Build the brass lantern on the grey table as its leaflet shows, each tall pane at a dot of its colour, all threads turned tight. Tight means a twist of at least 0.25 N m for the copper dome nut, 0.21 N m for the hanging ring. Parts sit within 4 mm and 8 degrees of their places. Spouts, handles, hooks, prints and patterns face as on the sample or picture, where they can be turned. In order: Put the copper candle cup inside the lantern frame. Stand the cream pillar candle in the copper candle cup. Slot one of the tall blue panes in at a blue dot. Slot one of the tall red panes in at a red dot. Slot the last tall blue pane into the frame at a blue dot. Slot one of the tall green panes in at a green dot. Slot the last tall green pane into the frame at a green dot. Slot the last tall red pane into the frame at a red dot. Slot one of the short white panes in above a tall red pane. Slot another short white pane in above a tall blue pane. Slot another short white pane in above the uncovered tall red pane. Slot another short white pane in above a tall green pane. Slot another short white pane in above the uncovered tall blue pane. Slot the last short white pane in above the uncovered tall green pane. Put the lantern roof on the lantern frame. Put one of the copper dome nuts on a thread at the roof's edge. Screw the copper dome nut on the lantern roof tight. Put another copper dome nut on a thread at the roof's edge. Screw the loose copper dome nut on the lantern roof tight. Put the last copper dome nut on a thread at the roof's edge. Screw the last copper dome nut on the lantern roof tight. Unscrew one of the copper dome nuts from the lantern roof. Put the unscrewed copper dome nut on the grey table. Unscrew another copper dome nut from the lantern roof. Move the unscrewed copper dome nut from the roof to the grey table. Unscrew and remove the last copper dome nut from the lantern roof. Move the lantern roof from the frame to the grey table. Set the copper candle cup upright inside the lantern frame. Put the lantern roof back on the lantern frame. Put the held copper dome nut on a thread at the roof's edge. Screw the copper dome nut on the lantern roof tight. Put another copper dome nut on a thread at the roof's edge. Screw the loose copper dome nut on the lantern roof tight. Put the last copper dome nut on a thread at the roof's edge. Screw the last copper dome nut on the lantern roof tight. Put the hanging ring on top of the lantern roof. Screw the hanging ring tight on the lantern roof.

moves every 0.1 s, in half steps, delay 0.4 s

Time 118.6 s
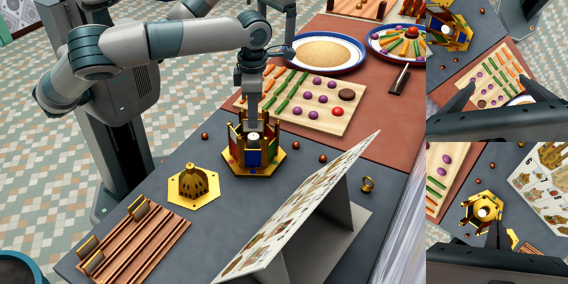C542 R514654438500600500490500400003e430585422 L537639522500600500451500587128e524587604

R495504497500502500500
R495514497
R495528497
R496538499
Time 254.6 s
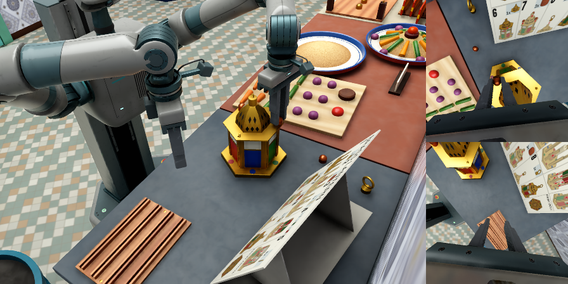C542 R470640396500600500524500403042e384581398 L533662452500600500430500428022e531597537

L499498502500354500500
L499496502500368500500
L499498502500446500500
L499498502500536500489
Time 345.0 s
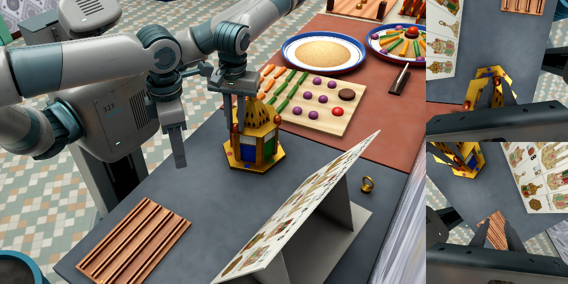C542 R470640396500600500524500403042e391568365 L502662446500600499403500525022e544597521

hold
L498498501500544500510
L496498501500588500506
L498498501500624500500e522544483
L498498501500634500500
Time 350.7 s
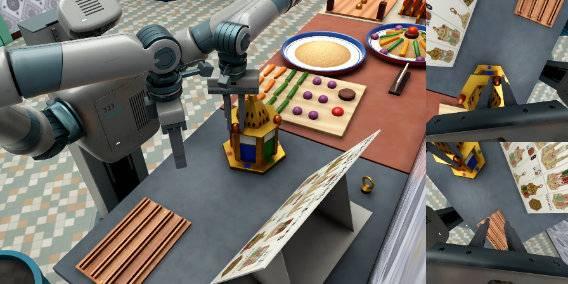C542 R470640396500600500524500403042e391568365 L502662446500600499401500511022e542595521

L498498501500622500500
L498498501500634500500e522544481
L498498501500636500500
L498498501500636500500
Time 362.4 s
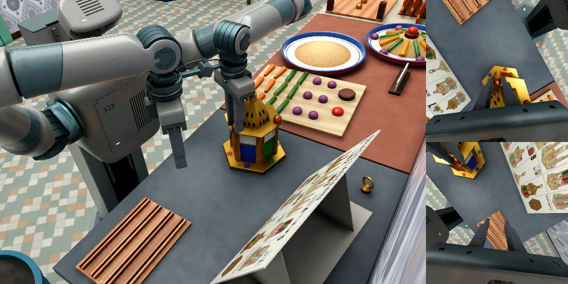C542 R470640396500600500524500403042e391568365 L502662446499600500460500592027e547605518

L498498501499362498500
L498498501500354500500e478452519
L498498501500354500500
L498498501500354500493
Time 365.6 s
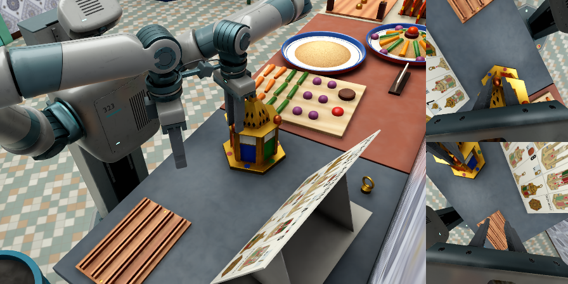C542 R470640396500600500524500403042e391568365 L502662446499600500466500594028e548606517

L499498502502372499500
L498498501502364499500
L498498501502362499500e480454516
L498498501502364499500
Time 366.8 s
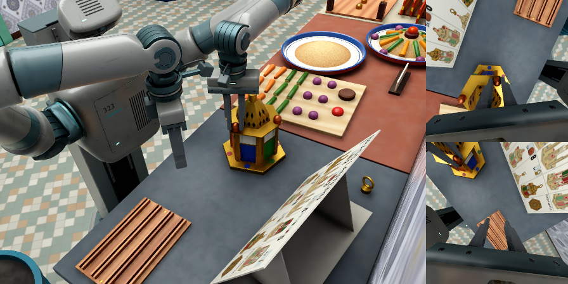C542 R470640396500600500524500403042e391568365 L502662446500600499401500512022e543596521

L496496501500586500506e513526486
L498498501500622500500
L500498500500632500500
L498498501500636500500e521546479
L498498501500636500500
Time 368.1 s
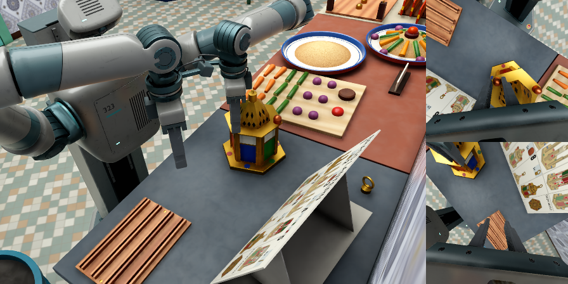C542 R470640396500600500524500403042e391568365 L502662446499600500493500600028e549608516

L498498501500354500500
L498498501500368500500e477456513
L498498501500446500500
L498498501500536500510
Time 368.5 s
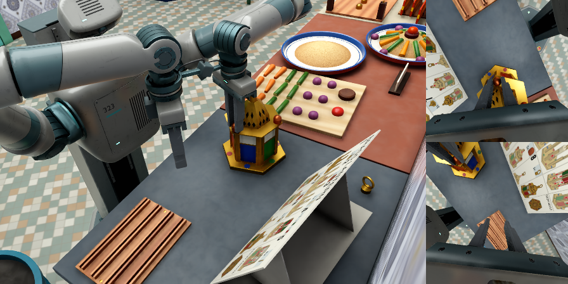C542 R470640396500600500524500403042e391568365 L502662446500600500435500576022e546603518

L496498501500606500505e518538484
L499498502500636500500
L499498502500644500500e521548479
L499498502500646500500
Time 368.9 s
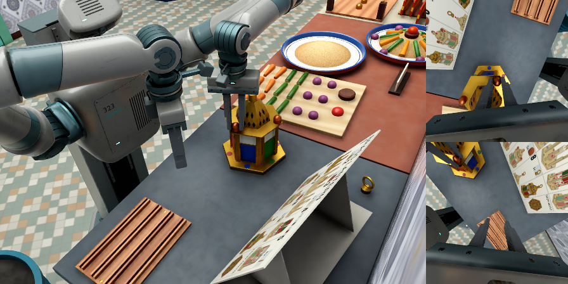C542 R470640396500600500524500403042e391568365 L502662446500600499401500514022e543596521

L498498501500648500500e520548476
L498498501500632500500
L498498501500554500500
L498500501500464500488e495488504
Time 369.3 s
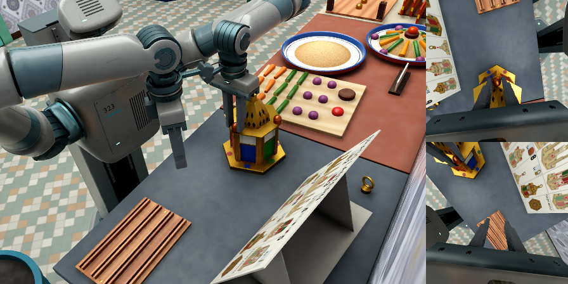C542 R470640396500600500524500403042e391569365 L502662446499600500431500572027e546602519

L498498501500394500500
L498498501499364498500
L498498501500354500500e480454518
L498498501502352499500
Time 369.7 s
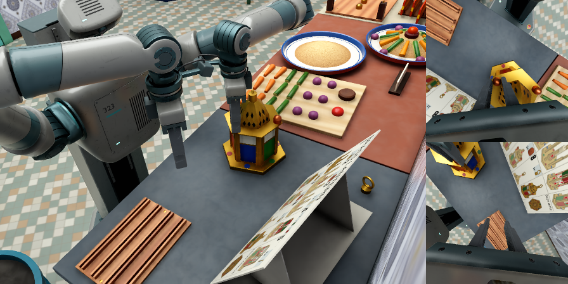C542 R470640396500600500524500403042e391568365 L502662446499600500493500600027e549608516

L498498501500352500504
L498498501502368499500e477456513
L498498501500446500500
L498498501500536500510
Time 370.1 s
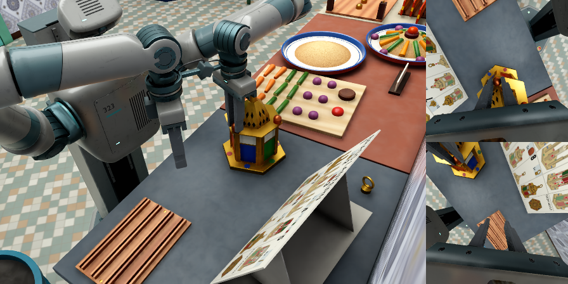C542 R470640396500600500524500403042e391568365 L502662446499600500435500576022e546603518

L496498501500608500505e518538484
L499500502500638500500
L499500502500646500500e521546479
L499498502500646500500
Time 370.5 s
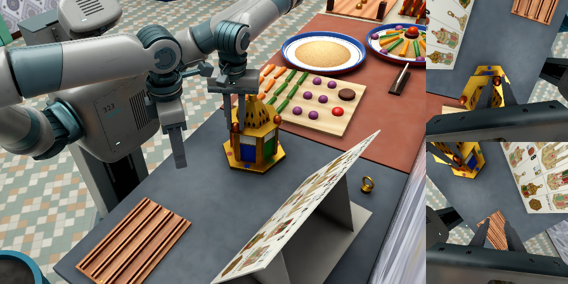C542 R470640396500600500524500403042e391568365 L502662446500600499401500514023e543596521

L498498501500646500500
L498498501500632500500e516544477
L498500501500556500500
L498498501500470500488
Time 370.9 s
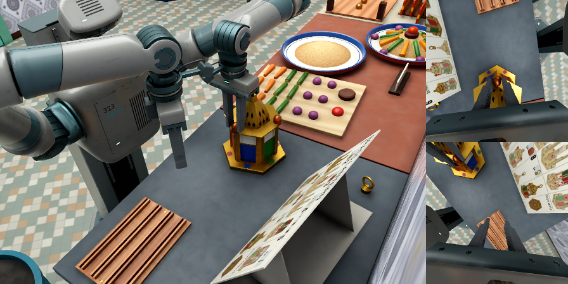C542 R470640396500600500524500403042e391568365 L502662446499600500431500572028e546602519

L498498501502402499500e487466512
L498498501502372499500
L498498501502364499500
L498498501500362500500
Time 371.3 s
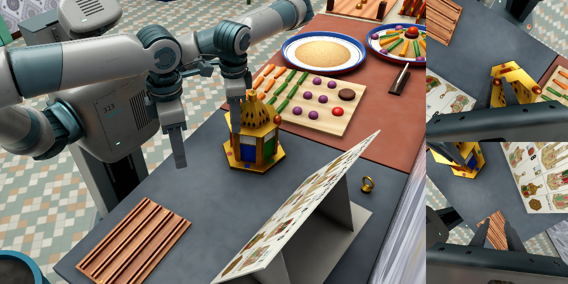C542 R470640396500600500524500403042e391568365 L502662446499600500496500600028e549609516

L498498501502364499500e479454514
L498498501502370499500
L498498501502406499500
hold
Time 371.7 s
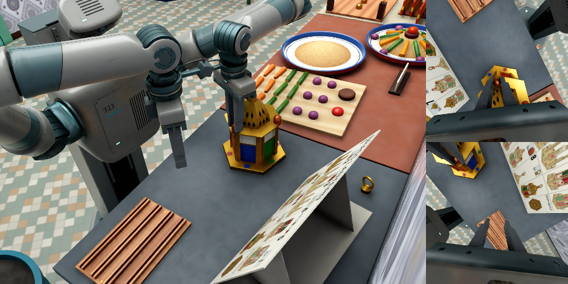C542 R470640396500600500524500403042e391568365 L502662446499600500431500573022e546602519

L498498501500482500500
hold
hold
hold
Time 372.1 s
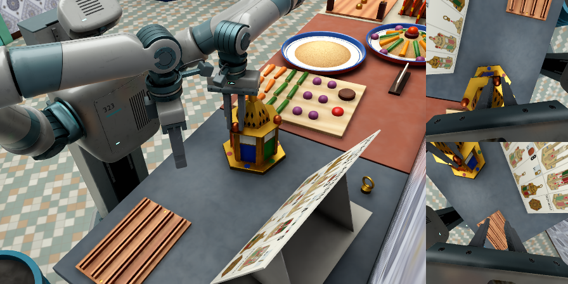C542 R470640396500600500524500403042e391568365 L502662446500600500402500519022e543596521

L498498501500544500510
L496496501500586500505e515530487
L496496501500622500500
L498498501500634500500e520542484
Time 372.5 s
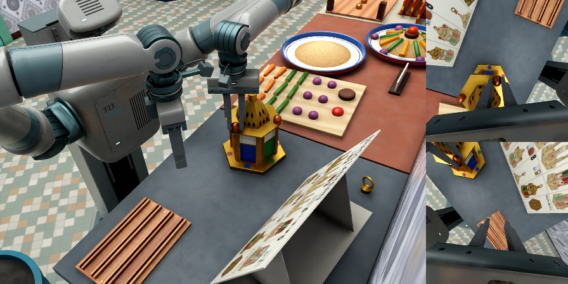C542 R470640396500600500524500403042e391568365 L502662446500600500401500511022e543596521

L499498502500636500500
L499498502500636500500
L498498501500636500500e519546478
L498500501500622500500
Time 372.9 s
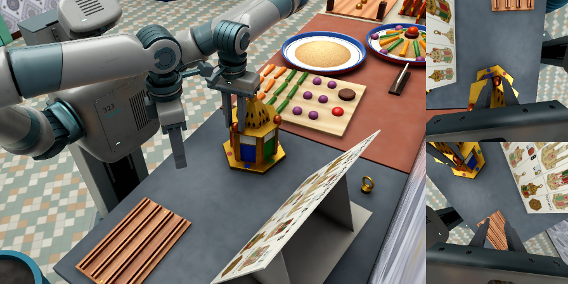C542 R470640396500600500524500403042e391568365 L502661446500600500416500554027e545599520

L498500501500548500500
L498500501500460500489e495488505
L498498501500392500500
L498498501500362500500
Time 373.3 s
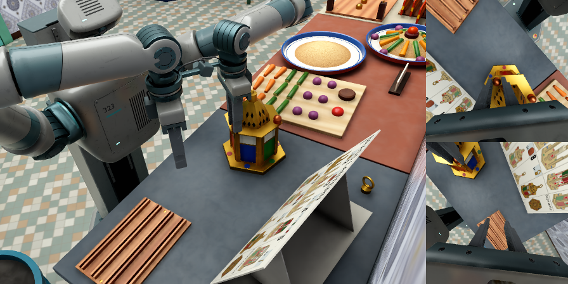C542 R470640396500600500524500403042e391568365 L502661447500600500478500598027e548606517

L498498501500354500500e480454518
L498498501500354500500
L498498501500354500500e476450517
L498498501500368500500
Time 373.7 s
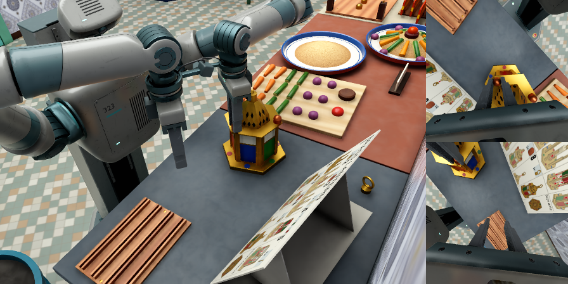C542 R470640396500600500524500403042e391568365 L502662446499600500461500592022e548606517

L498498501500446500500
L498498501500536500510e507514494
L499498502500608500505
L499498502500636500500
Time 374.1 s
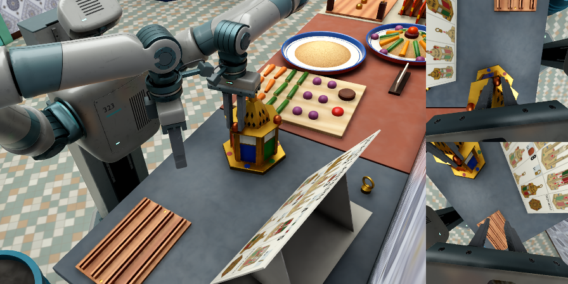C542 R470640396500600500524500403042e391568365 L502662446500600499406500533022e545599520

L499498502500644500500e521548479
L498498501500646500500
L498498501500646500500
L498500501500632500500e516544477
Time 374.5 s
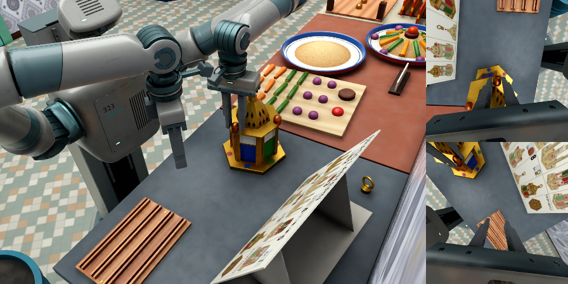C542 R470640396500600500524500403042e391568365 L502661446500600500412500548027e544598520

L498500501500554500500
L498498501500464500488
L496498501500394500500e485464515
L498498501500364500500
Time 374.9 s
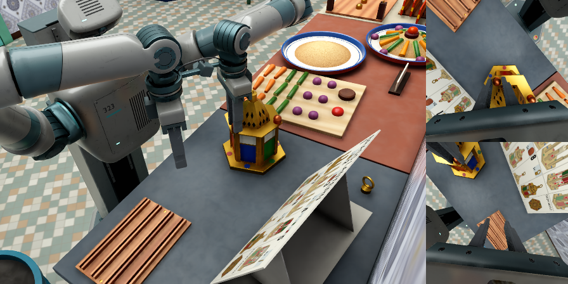C542 R470640396500600500524500403042e391568365 L502661447499600500476500597027e548606517

L498498501500354500500
L498498501500352500500e478452519
L498498501500352500500
L498498501500370500504
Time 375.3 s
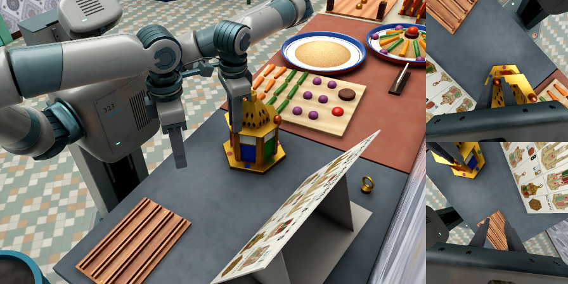C542 R470640396500600500524500403042e391568365 L502662446499600500461500592022e548607517

L498498501500446500500
L498498501500536500510e507512494
L498498501500606500505
L498498501500638500500
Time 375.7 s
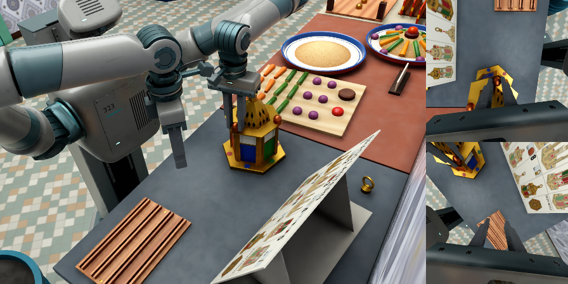C542 R470640396500600500524500403042e391568365 L502662446499600500406499533022e544599520

L499498502500646500500e521548479
L499498502500646500500
L498500501500646500500
L498500501500632500500e517544479
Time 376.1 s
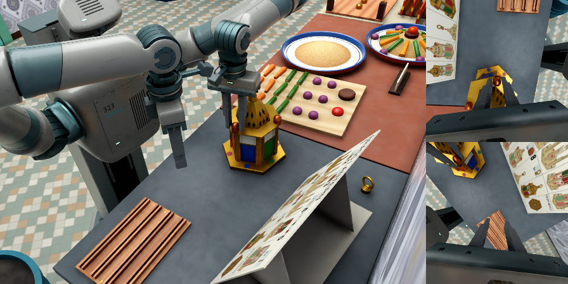C542 R470640396500600500524500403042e391568365 L502661446499600500412499547028e544598520

L498500501500558500500
L498498501500470500488
L496498501500402500500
L496498501499372498500e485458519
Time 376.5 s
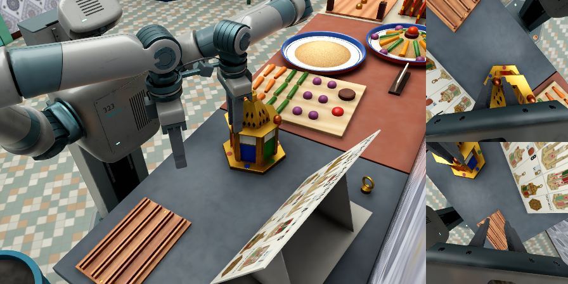C542 R470640396500600500524500403042e391568365 L502662446499600500485500599028e548608516

L498498501499364498500
L498498501500362500500
L498498501500364500500e478456519
L498498501500370500500
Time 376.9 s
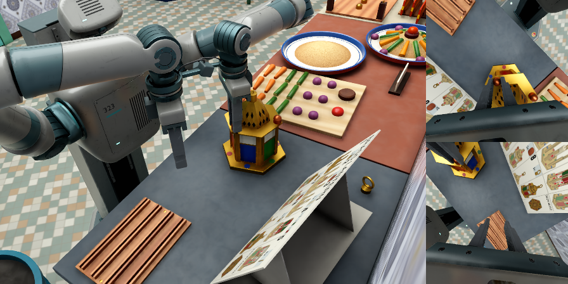C542 R470640396500600500524500403042e391568365 L502662446499600500464499593022e548607516

L498498501500406500500
hold
hold
hold
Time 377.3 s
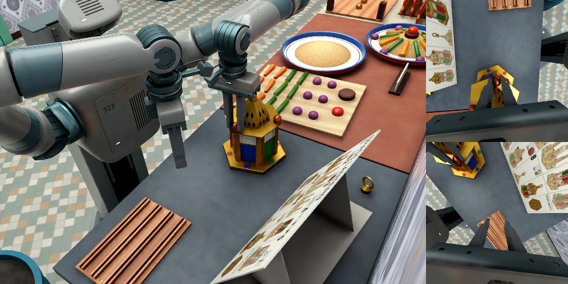C542 R470640396500600500524500403042e391568365 L502662447499600500409499541022e545600519

hold
hold
L498492501
L498488501
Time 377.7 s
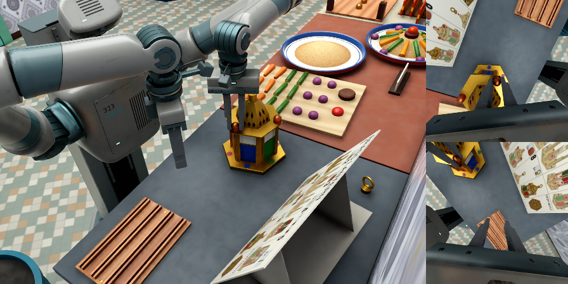C542 R470640396500600500524500403042e391568365 L502662446499600500401499511022e543596521

L498482501
L498480501
L498484501
hold
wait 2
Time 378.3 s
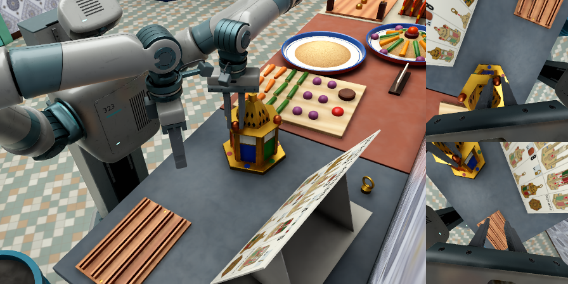C542 R470640396500600500524500403042e391568365 L502660446499600500401499511022e543595521

L499480502
L504460501
L525434499
L551424498499504498500e492486517
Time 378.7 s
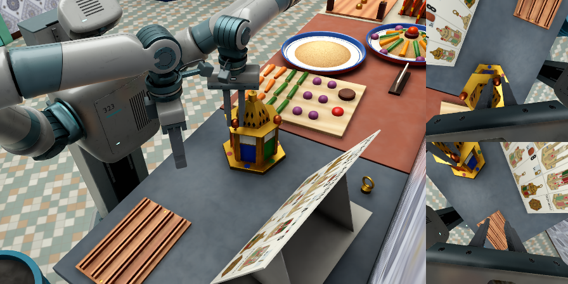C542 R470640396500600500524500403042e391568365 L502659446499600500401499511022e542595521

L584444497499512498500e505506519
L609478496499518498500e518528520
L623516494500520500500e527548515
L627538493500520500500
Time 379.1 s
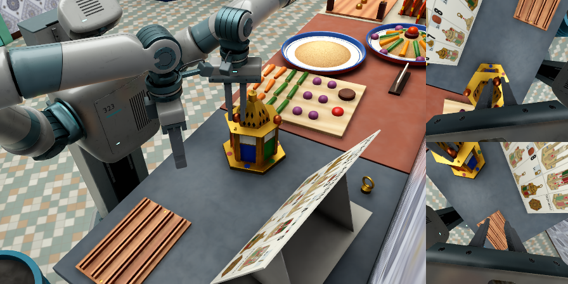C542 R470640396500600500524500403042e391568365 L506650446499600500401499512022e541593523

L627548493499520498500
L625550494499518498500
L623554494499518496500
L619560495499518498500
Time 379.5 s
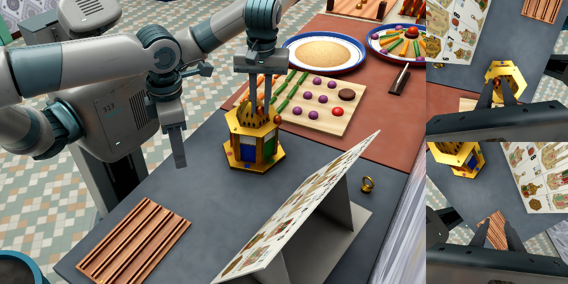C542 R470640396500600500524500403042e391568365 L522649445499600500402499520022e543596526

L611574496499518498500
L598588495499518498500e520554496
L577604495499514496500e518554499
L559616496
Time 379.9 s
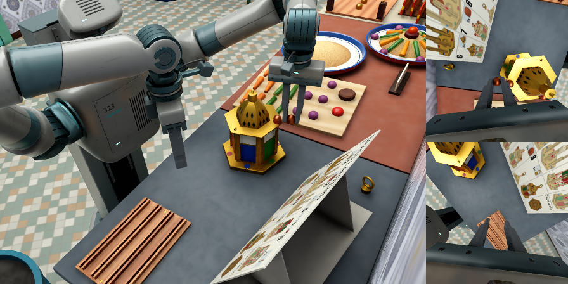C542 R470640396500600500524500403042e390568365 L543657444499600500405499531022e548606527

L539624497
L525622499
L512602499
L504574499
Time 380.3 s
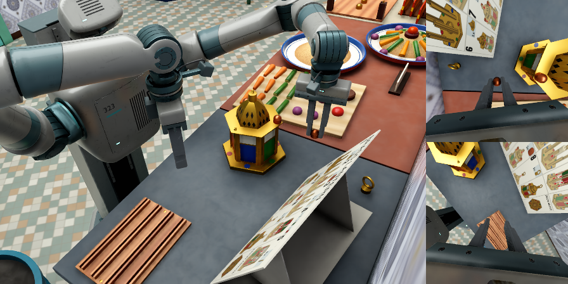C542 R470640396500600500524500403042e390568365 L560675444499600500408499540022e552617528

L500546500500500500500
L498526501
L498518501
L498512501
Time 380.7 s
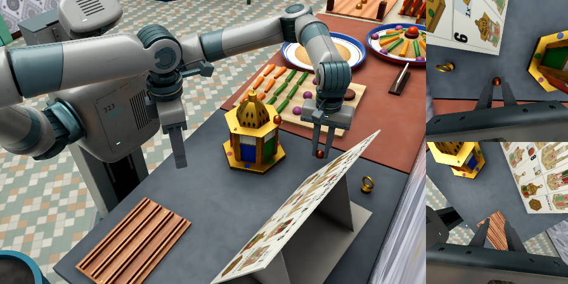C542 R470640396500600500524500403042e390568365 L563691443500600500408500540022e554625528

hold
L498502501
hold
hold
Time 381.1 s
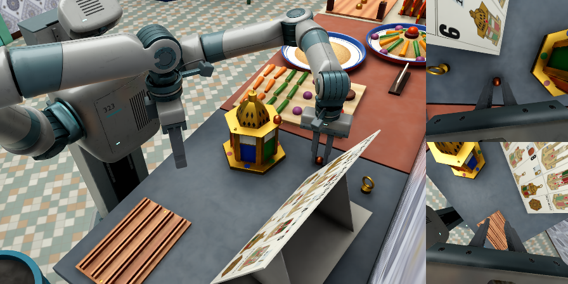C542 R470640396500600500524500403042e390568365 L564697443500600500408500540022e555628528

L498498501500500500511
hold
hold
hold
L498488501
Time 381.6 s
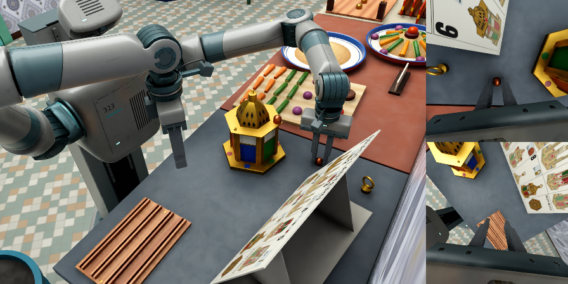C542 R470640396500600500524500403042e390568365 L564698443500600500408500540022e555629528

L498470501
L498440499e494470493
L496408499e490454494
L492382502e486442496
L489368505
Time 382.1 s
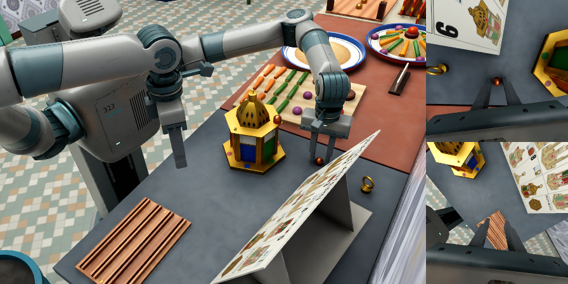C542 R470640396500600500524500403042e391568365 L564697443499600500408500540033e555629528

L486364508
L480364510
L473366516
L462370521500498500500
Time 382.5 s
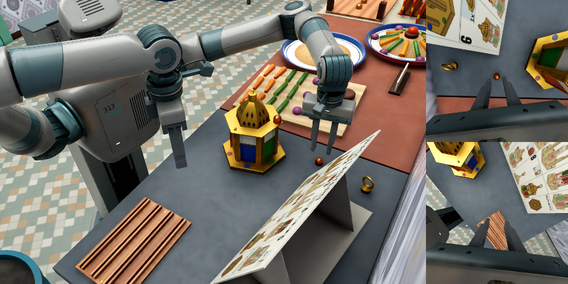C542 R470640396500600500524500403042e390568365 L563683444500600500408500540033e553623528

L447380532500496500500e475436513
L429396543500494500500e466426533
L411422554502490499500e465434547
L396454565502490499500e473456558
